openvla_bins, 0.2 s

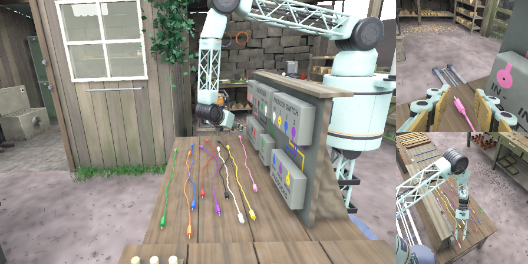R 228 -24 1348, 55 22 81, 80 15 -58, 44. Camera 494, -4 -95 -32

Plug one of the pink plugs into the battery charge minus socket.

134 136 137 127 127 128 64
